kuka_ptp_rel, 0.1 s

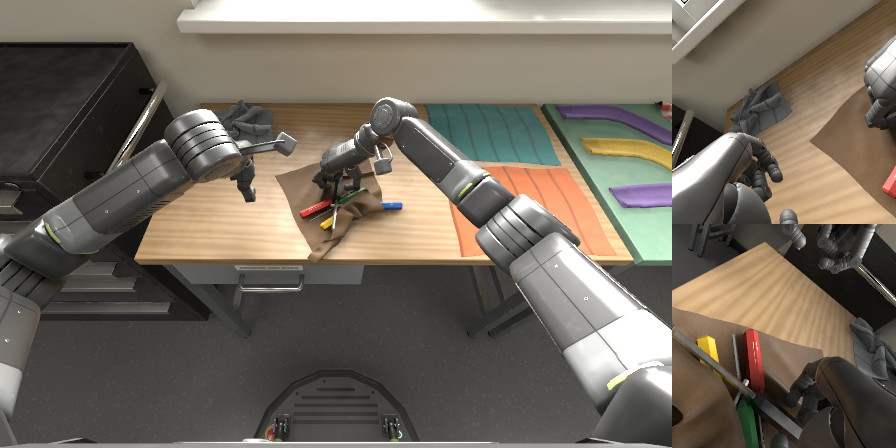R joints 63 10 -54 53 79 -71 -57, 573 -4 786, 0 0 -100, 8 100 0, 16, tips 17 25 106, 17 69 108, 6 44 74, -10 40 66, -21 39 60. L joints 57 39 -55 115 32 -95 66, 500 170 882, 0 -1 -100, -99 -17 0, 16, tips 17 -25 106, 17 -69 108, 6 -44 74, -10 -40 66, -22 -39 59. Torso joints 261. Base. Head 0 52. Camera 101 1 1338, 56 0 -83, 0 -100 0

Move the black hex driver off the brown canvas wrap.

R: GRIP(15.0)
R: SET_thumb({thumb_x -0.2, thumb_y 2.3, thumb_z 0.0})
R: SET_index({index_x 0.6, index_y -2.0, index_z 0.0})
L: GRIP(16.3)
